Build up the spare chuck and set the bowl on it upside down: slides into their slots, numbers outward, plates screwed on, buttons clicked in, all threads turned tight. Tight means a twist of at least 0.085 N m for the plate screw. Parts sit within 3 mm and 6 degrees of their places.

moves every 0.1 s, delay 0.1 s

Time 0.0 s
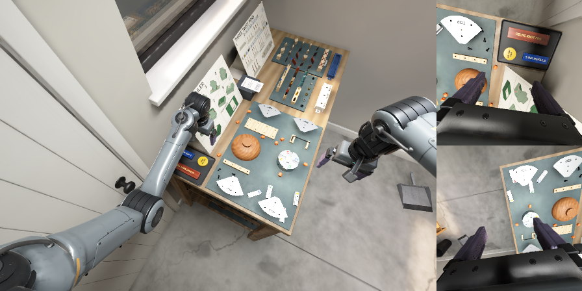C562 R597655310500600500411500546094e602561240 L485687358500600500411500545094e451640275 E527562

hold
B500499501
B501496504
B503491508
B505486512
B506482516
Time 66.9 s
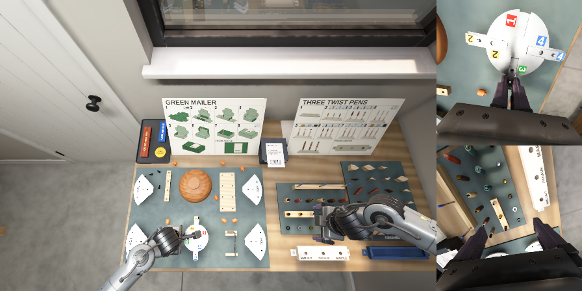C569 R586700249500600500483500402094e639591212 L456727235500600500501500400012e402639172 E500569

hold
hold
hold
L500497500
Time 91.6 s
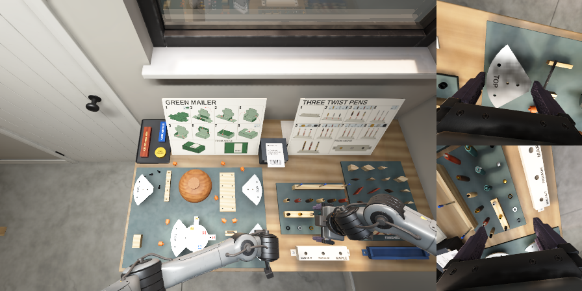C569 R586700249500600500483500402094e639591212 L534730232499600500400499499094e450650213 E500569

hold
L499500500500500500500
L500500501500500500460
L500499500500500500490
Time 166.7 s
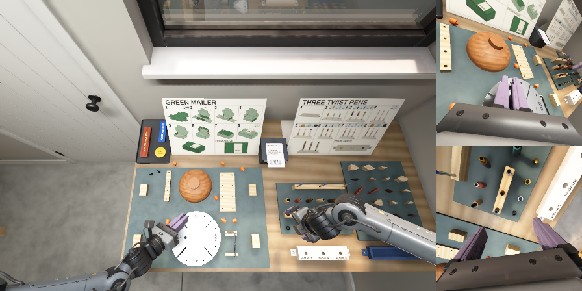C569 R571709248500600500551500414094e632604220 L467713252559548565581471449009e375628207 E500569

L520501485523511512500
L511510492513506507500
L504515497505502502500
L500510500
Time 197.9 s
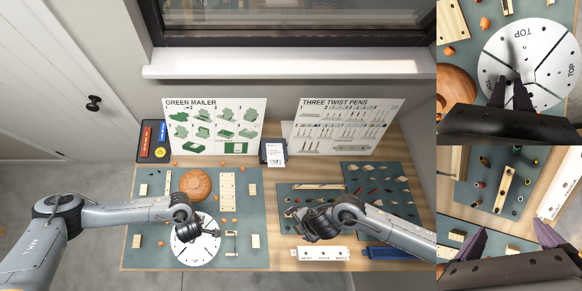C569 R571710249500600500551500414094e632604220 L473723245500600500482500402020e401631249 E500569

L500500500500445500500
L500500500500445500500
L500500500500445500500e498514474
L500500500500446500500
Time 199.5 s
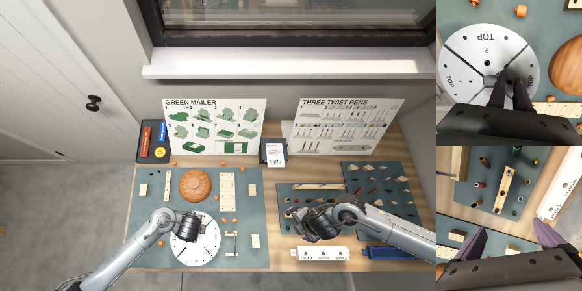C569 R571709248500600500551500414094e632604220 L473723245500600500497500600020e408648197 E500569

L501499501500446500500
L500500500500446500500
L500500500501446500500
L499500500501446501500
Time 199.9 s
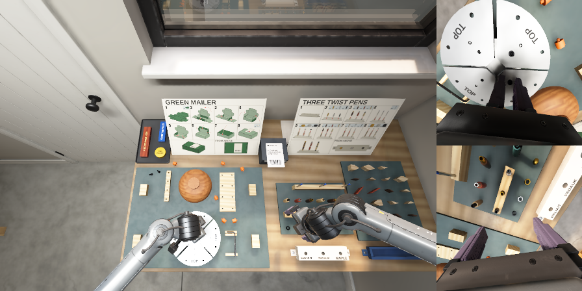C569 R571709249500600500551500414094e632604220 L473723245500600500424500565020e411647187 E500569

L500500500500446500500
L501500501500446500500
L500500500500446500500
L500500501501446500500
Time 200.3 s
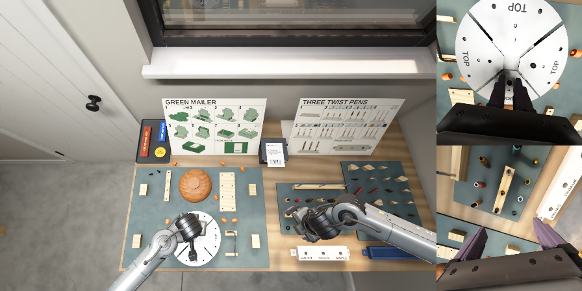C569 R571709249500600500551500414094e632604220 L473723245500600500401500488020e413646181 E500569

L500500500501446500500
L500500501500446500500
L500500500500446500500
L500500500500447501500
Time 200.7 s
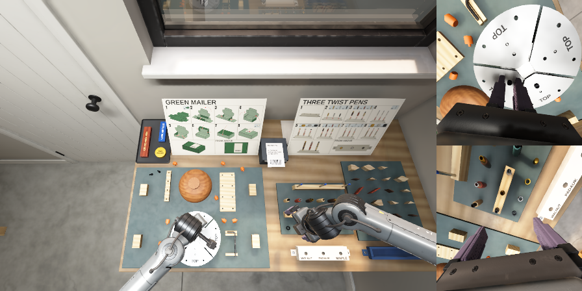C569 R571709248500600500551500414094e632604220 L474723245500600500442500419020e416646179 E500569

L500500500500449501500
L500500500500462500500
L500500500500482500500
hold
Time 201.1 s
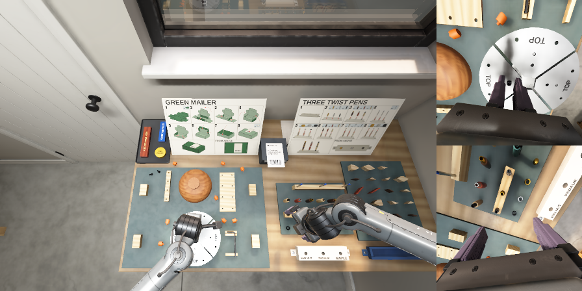C569 R571709248500600500551500414094e632604220 L474723245500600500494500400020e420647178 E500569

L499500501
L500500500500501500480
hold
L500500500
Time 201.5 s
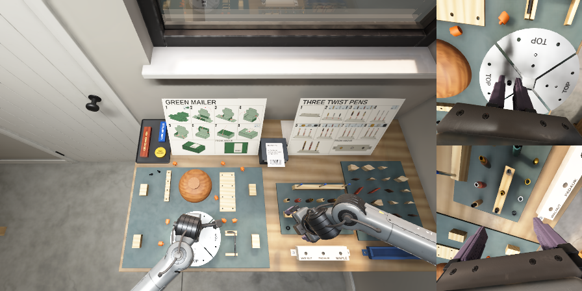C569 R571709249500600500551500414094e632604220 L474723245500600500494500400020e420647178 E500569

hold
hold
hold
L500500500500512500500
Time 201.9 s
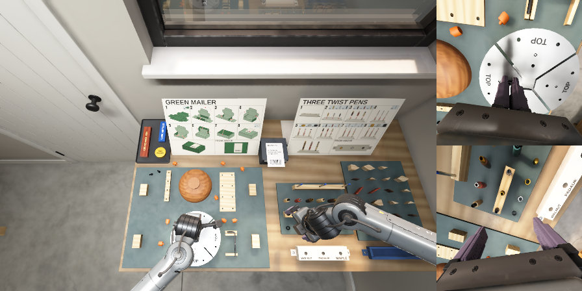C569 R571709249500600500551500414094e632604220 L473723245500600500493500400009e420647178 E500569

L500500500501534500500
L500500500501550500500
L500500500500555500500
L500500500500554500500
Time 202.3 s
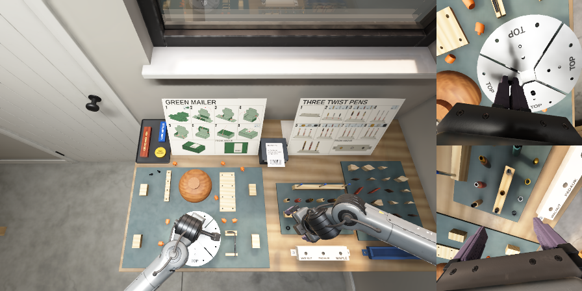C569 R571709249500600500551500414094e632604220 L474723245500600500434500425009e415646179 E500569

L500500500500554500500
L500500500500555500500
L500500500500555500500e492501511
L500500500500554500500
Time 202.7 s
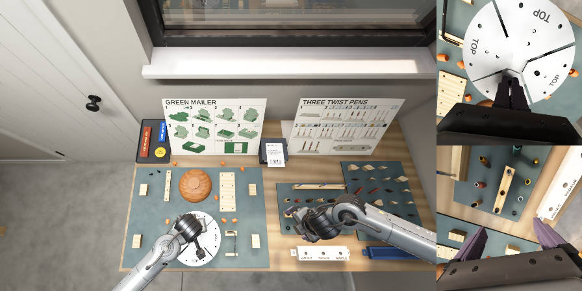C569 R571709248500600500551500414094e632604220 L473723245500600500400500499009e412646182 E500569

L500500501500554500500
L500500500500554500500
L500500500500555500500
L501500500500555500500
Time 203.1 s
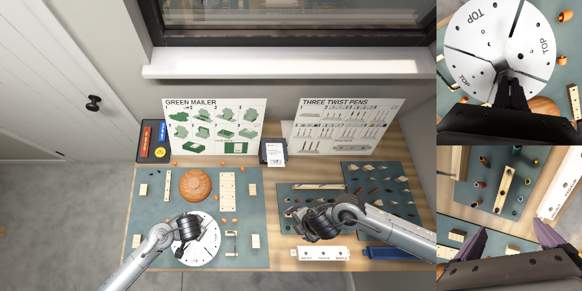C569 R571709249500600500551500414094e632604220 L473723245501600500432500573009e410647188 E500569

L501500500500554500500
L501500500500554500500
L501500500500554500500
L501500500500555500500
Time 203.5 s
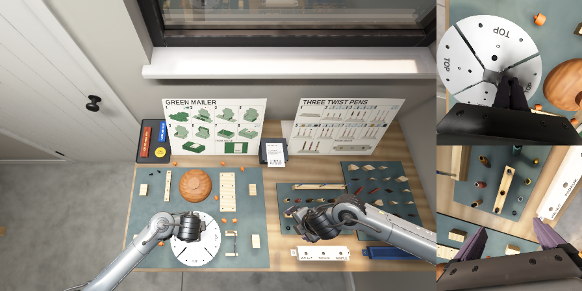C569 R571709248500600500551500414094e632604220 L473723245500600500508500600009e408648198 E500569

L501500500500554499500
L501500500500554499500
L501500500500554500500
L501500500500555500500
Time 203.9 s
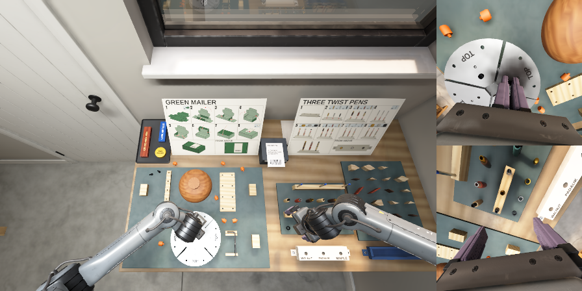C569 R571709249500600500551500414094e632604220 L473723245500600499579501561009e404645214 E500569

L501500500500555500500
L500500500500554499500
L500500499500554499500
L500500500500555500500
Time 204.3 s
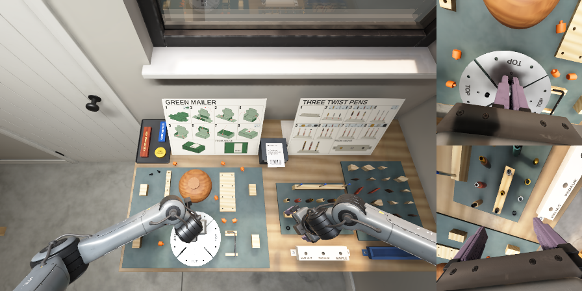C569 R571709249500600500551500414094e632604220 L473723245500600500598500483008e400640229 E500569

L500500500500555500500
L500500500500555500500
L499500500500555500500
L499500500500555500500
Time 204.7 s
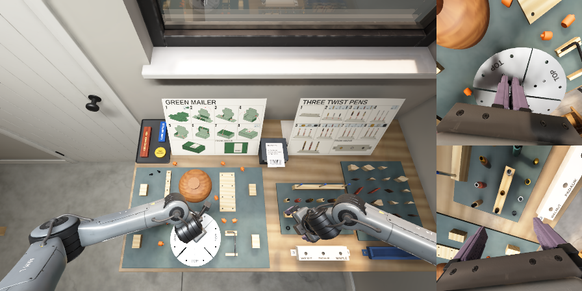C569 R571709248500600500551500414094e632604220 L474723245500600500553500415009e400635241 E500569

L500500500500555500500
L500500500500555500500
L500500500500555500500
L501500500500554500500e506488519
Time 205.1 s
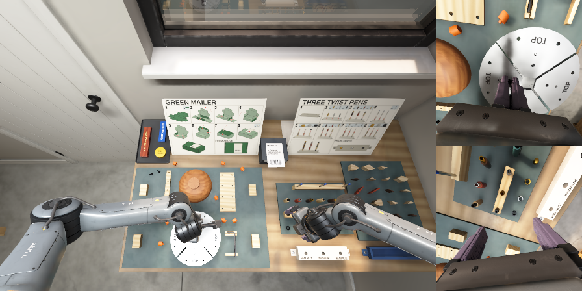C569 R571709249500600500551500414094e632604220 L473723245500600500473500404009e401629251 E500569

L501499500500552500500
L500499500500539500500
L500500500500519500500
hold
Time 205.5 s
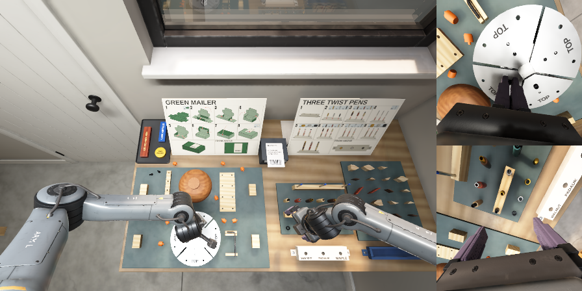C569 R571710249500600500551500414094e632604220 L473723245500600500426500433008e404625257 E500569

hold
L500500500500499500512
hold
hold
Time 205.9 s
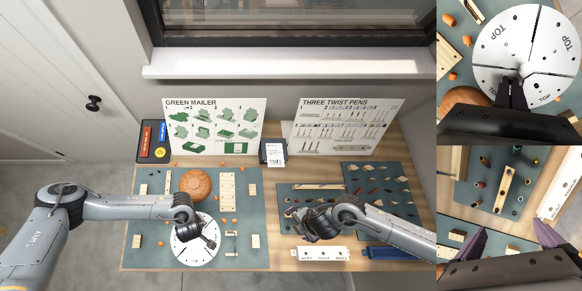C569 R571709248500600500551500414094e632604220 L473723245500600500426500433008e404625257 E500569

hold
hold
hold
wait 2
L500493500500498500500
